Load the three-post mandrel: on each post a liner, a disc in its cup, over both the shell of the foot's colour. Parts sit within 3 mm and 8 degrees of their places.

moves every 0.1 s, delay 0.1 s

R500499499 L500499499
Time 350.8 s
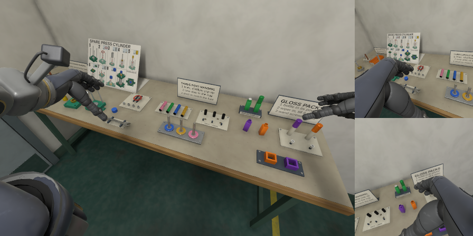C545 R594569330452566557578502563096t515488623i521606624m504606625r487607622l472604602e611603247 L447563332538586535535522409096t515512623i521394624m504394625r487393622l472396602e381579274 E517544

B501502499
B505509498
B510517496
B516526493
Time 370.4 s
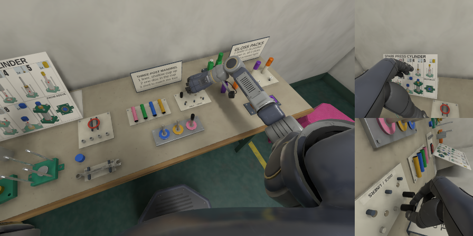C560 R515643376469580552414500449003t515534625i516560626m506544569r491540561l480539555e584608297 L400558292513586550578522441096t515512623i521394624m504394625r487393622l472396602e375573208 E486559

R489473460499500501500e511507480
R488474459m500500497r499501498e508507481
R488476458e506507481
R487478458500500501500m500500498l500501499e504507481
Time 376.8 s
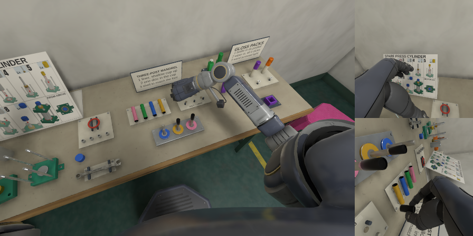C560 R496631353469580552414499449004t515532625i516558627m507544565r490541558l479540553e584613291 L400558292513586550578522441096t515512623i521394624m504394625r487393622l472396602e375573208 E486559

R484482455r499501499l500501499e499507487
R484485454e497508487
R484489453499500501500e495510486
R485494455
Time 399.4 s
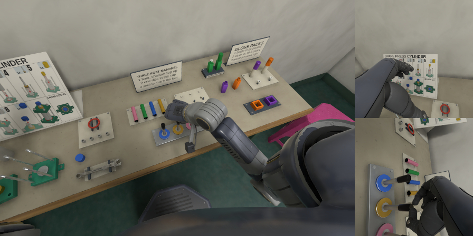C560 R499634329513591538406500533002t518533606i519557608m507544566r490542559l479541554e571628266 L400558292513586550578522441096t515512623i521394624m504394625r487393622l472396602e375573208 E486559

Rm500499504r500499503l500499502
Rm500499505r500499505l500498503
Rm500500505r500499505l500499504
Rm500500502r500499503l501499503
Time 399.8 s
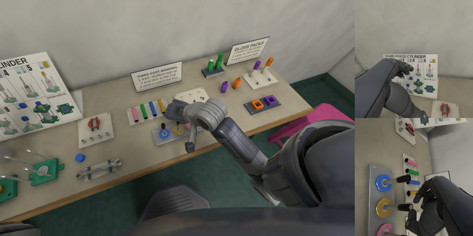C560 R499634329513591538406500533005t518532606i518562608m507543570r490540563l478540556e571628266 L400558292513586550578522441096t515512623i521394624m504394625r487393622l472396602e375573208 E486559

R501498500m500500502r500500502
R502492501m499500502l501500501
R502488501r500500501l500500501
R501491500l500500501
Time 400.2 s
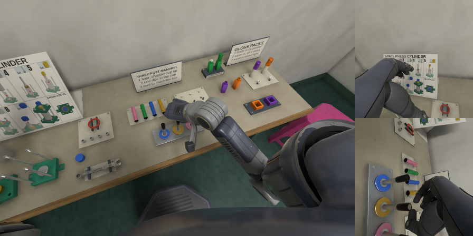C560 R500632329513591538406500533005t518532606i518562608m506543573r490540565l479539559e570628268 L400558292513586550578522441096t515512623i521394624m504394625r487393622l472396602e375573208 E486559

Rm500500501
hold
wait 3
R502500500
hold
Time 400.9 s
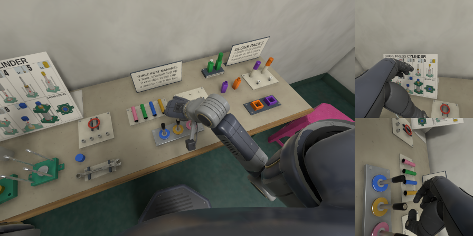C560 R500630329513591538406500533005t518532606i518562608m506543574r490540566l479539559e570628269 L400558292513586550578522441096t515512623i521394624m504394625r487393622l472396602e375573208 E486559

hold
R501500499
hold
R502500501499499500500
R506498512497496499500
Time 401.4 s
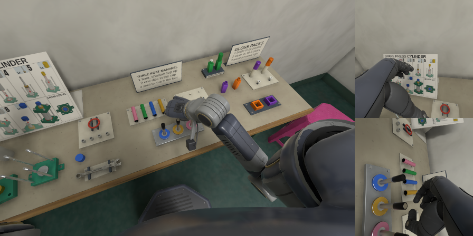C560 R500631331513592537405501532005t518532606i518562608m506543574r490540566l479539559e570628270 L400558292513586550578522441096t515512623i521394624m504394625r487393622l472396602e375573208 E486559

R511497524495492499500
R517498531493487500500
R523499534492484500500
R525501533491484500500
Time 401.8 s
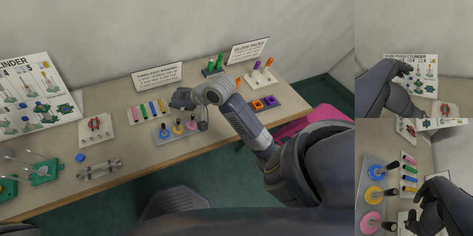C560 R507630342509595530401504515005t518532606i518562608m506543574r490540566l479539559e579620284 L400558293513586550578522441096t515512623i521394624m504394625r487393622l472396602e375573208 E486559

R524504532491484500500
R523509533491484501500
R522515533491484501500
R523521533491484500500
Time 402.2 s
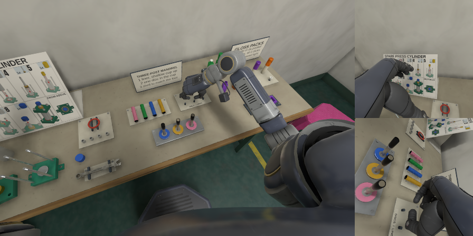C560 R517634357502598518401504490005t518532606i518562608m506543574r490540566l479539559e583610297 L400558292513586550578522441096t515512623i521394624m504394625r487393622l472396602e375573208 E486559

R523526533492484499500
R521529530493485499500
R520528528493487500500
R518526524494489500500
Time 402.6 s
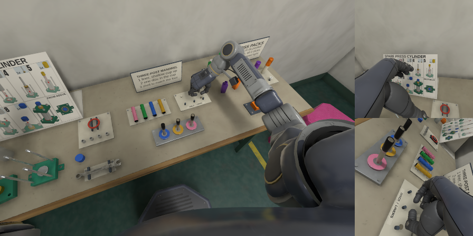C560 R526647371500600505406502467005t518532606i518562608m506543574r490540566l479539559e577600310 L400558292513586550578522441096t515512623i521394624m504394625r487393622l472396602e375573208 E486559

R515524520495490499500
R510518513497493499500
R505508505
R503501500500500500500
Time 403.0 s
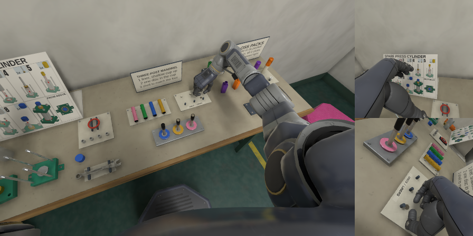C560 R530654377500600500410500457005t518532606i518562608m506543574r490540566l479539559e569594318 L400558292513586550578522441096t515512623i521394624m504394625r487393622l472396602e375573207 E486559

hold
hold
R499505497500498500500
R497510495500497500500
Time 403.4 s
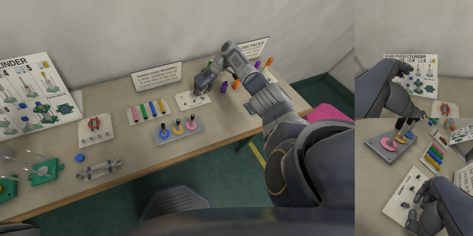C560 R530655377500600500410500456005t518532606i518562608m506543574r490540566l479539559e568594319 L400558292513586550578522441096t515512623i521394624m504394625r487393622l472396602e375573208 E486559

R498511495
R500509497500499499500
R500506498
R500503499
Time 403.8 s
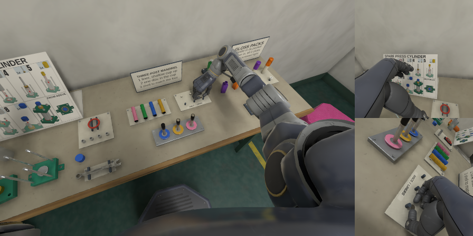C560 R529659375501600500411500454005t518532606i518562608m506543574r490540566l479539559e567595319 L400558292513586550578522441096t515512623i521394624m504394625r487393622l472396602e375573208 E486559

hold
hold
Rt500504500i501496500
Rt500505500
Ri501496500
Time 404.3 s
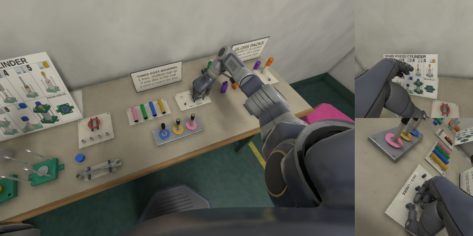C560 R529659375501600500411500454003t518534606i518560607m506543574r490540566l479539559e567595319 L400558292513586550578522441096t515512623i521394624m504394625r487393622l472396602e375573208 E486559

R501500499i500496500
Rt500497500i499500500
Rt500499499i500498499m500500499r500500499l500500499
Rm500500497r500500497l501500497
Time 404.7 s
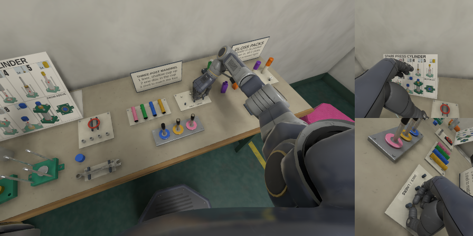C560 R529659375501600500411500454001t518535607i518558607m506543574r490540566l479539559e567595319 L400558292513586550578522441096t515512623i521394624m504394625r487393622l472396602e375573208 E486559

Rt500502498i500497499
Rt500502499m500500497r500500497
Rm500500497r500500497l500500498
Rt500503499m500500497
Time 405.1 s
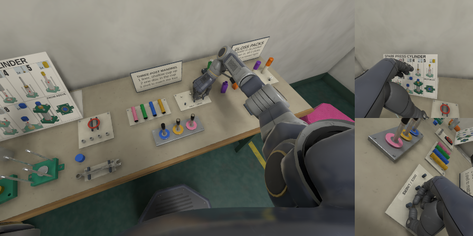C560 R529659375501600500411500454001t518535606i519557607m506543570r490540562l479539556e567595319 L400558292513586550578522441096t515512623i521394624m504394625r487393622l472396602e375573208 E486559

Rm500500497r500501498l500501498
Rm500500497r500501498
Rm500501498
R500500499
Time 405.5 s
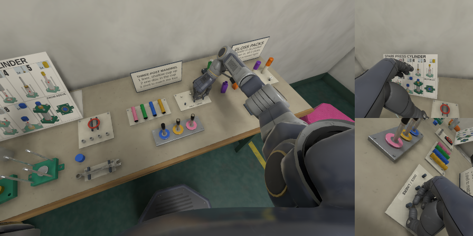C560 R529659375501600500411500454001t517535606i519557607m506544566r490541560l479540554e567595319 L400558292513586550578522441096t515512623i521394624m504394625r487393622l472396602e375573208 E486559

hold
hold
R498488497501501501500
R496477493502502501500
R490475486503506500500t500502499r500501500e523510484
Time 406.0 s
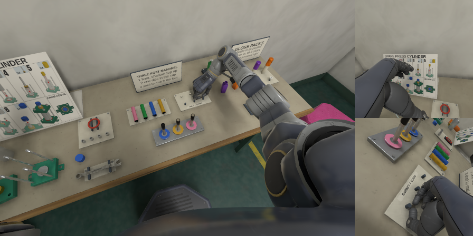C560 R528656375500600501411500455001t517535606i519557607m506544566r490541560l479540554e570596316 L400558292513586550578522441096t515512623i521394624m504394625r487393622l472396602e375573207 E486559

R483479478504509500500m500500501
R479480473506511501500
R475477469507513501500
R471475465508514501500
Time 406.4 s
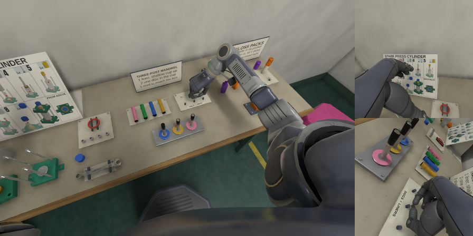C560 R520646365501600509405503469001t517535606i519557607m506544567r490541560l479540554e579605304 L400558292513586550578522441096t515512623i521394624m504394625r487393622l472396602e375573208 E486559

R470475463508515501500
R469476462508516501500e501517476
R469479463508516501500
R469482463508515501500m500500501r500500501l500500501
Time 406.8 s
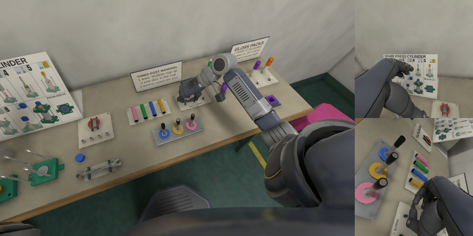C560 R507636350503598521400505493001t517535606i519557607m506544567r490541560l479540554e580614293 L400558292513586550578522441096t515512623i521394624m504394625r487393622l472396602e375573208 E486559

R469486463508515501500i501497499
R469489463508516501500t501503499m500499500r499500500l500501500
R470492463508516500500m500500499
R472496466508515500500r500501499
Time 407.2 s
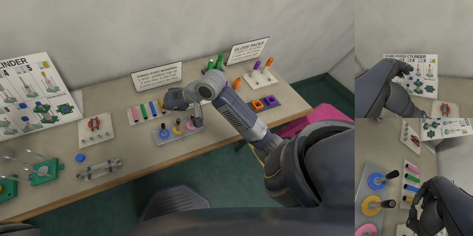C560 R493630334509594532402503517000t518535606i519557608m506544568r490541560l478541555e572622287 L400558292513586550578522441096t515512623i521394624m504394625r487393622l472396602e375573208 E486559

R478503473507512501500t500503499l501500499
R485507481505509501500
R493504490e494504496
hold
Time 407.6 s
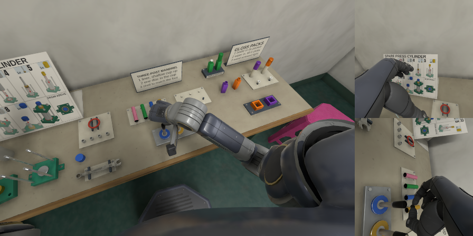C560 R484631324514592538406500533001t518535606i519557608m506544567r490542560l479541554e565626282 L400558292513586550578522441096t515512623i521394624m504394625r487393622l472396602e375573208 E486559

hold
Rt500502499
Rl500499501
Rm500500501r500499500
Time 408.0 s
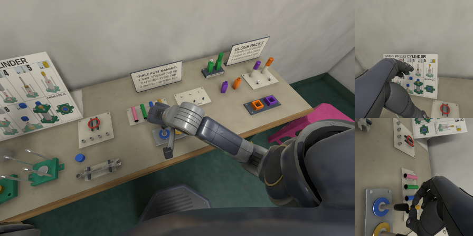C560 R484631324514591538406500533001t518535606i519557608m506544567r490542560l479541554e565625283 L400558292513586550578522441096t515512623i521394624m504394625r487393622l472396602e375573208 E486559

R501502499
R501505499r500499501
R501506498
R501504499
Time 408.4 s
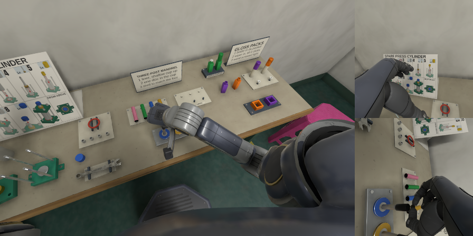C560 R484633323514592538406500533001t518535606i519557608m506544568r490541560l479540554e566626281 L400558292513586550578522441096t515512623i521394624m504394625r487393622l472396602e375573208 E486559

R501503499
R501502499
R501501498
R500501497i500498499
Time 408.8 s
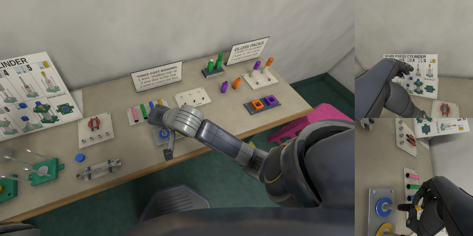C560 R484634323514591538406500533001t518535606i519557607m506544568r490541561l479540555e566626280 L400558292513586550578522441096t515512623i521394624m504394625r487393622l472396602e375573208 E486559

R500500497t500501500i500499500
Rt500499500i500501500
R501500499t500498500i500502500
Rt500496501i500504500
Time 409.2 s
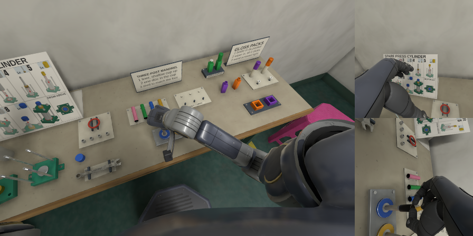C560 R484634322514592538406500533002t517534606i519557607m506544568r490541561l479540555e566626279 L400558292513586550578522441096t515512623i521394624m504394625r487393622l472396602e375573208 E486559

Rt500498500i499505500m500500502r500500502l500500502
Rm500499504r500499503l500499502
Rm500499505r500499504l501499503
Rm500500504r500500502
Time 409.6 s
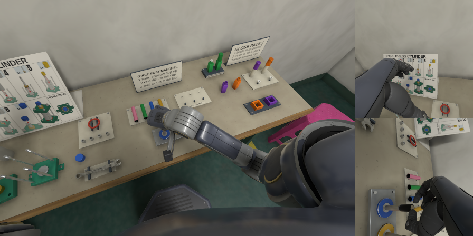C560 R484634322514592538406500533005t517532606i518562608m506543571r491540563l479539557e566626279 L400558292513586550578522441096t515512623i521394624m504394625r487393622l472396602e375573208 E486559

Rr500500502l500500502
R501498500m500500502
R501494500m500500501r499500502l500500502
R502489501
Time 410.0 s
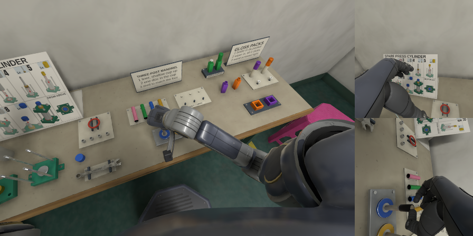C560 R484633323514591538406500533006t517532606i518562608m506543574r490540565l478539559e565626280 L400558292513586550578522441096t515512623i521394624m504394625r487393622l472396602e375573208 E486559

R502490501
R501495500
hold
hold
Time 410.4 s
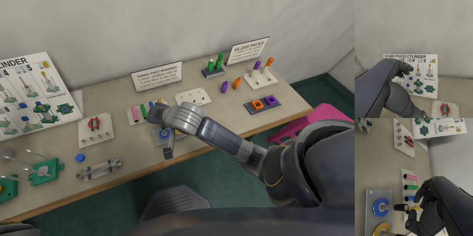C560 R484631323514591538406500533006t517532606i518562608m506543574r490540566l479539560e565625283 L400558292513586550578522441096t515512623i521394624m504394625r487393622l472396602e375573208 E486559

hold
hold
R502500500
hold
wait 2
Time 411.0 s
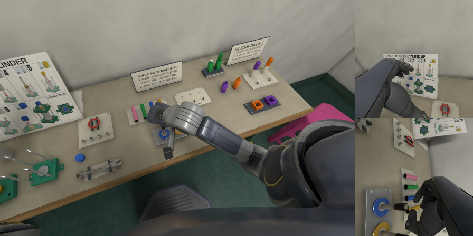C560 R484631323514591538406500533006t517532606i518562608m506543574r490540566l479539560e565625283 L400558292513586550578522441096t515512623i521394624m504394625r487393622l472396602e375573208 E486559

hold
Li501500500r500513502l500503502
Li502500500m501500500r501546492l502524507
Lm502500500r502562468l506556494
Li502500500r502552450l507562465
Lr501522455l505540454
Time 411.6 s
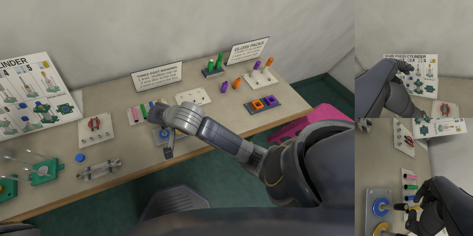C560 R484631323514591538406500533006t517532606i518562608m506543574r490540566l479539560e565625283 L400558292513586550578522441096t515512623i523395624m506394625r489455594l477450598e375573208 E486559

Lr501505476l502511463
Ll500500487
Lt500499501i500503501m500502500r501500495l500499494
R506497507501497500500 L506503502500503502500t500490501i500513501m500510500
